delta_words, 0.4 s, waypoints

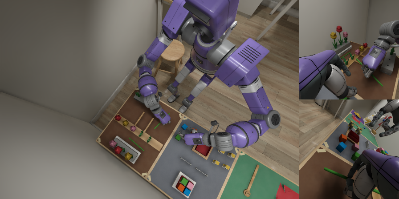R 60 951 172, -3 100 -8, 74 -3 -68, 0, tips 18 36 106, 19 53 108, 7 43 68, -10 41 61. L 170 830 87, -19 87 47, 93 1 36, 18, tips 15 -24 125, 15 -70 126, 6 -43 74, -10 -40 66. Base. Camera 998, -4 95 32, 100 4 0

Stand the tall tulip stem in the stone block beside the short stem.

R left 27 up 32 away 14 tipnear 11 cw 8 tipleft 10t501502499i501498499m500500499r500500499 L right 0 tipaway 0 open 1t500500500i500500500m500500500r500500499 B500500500
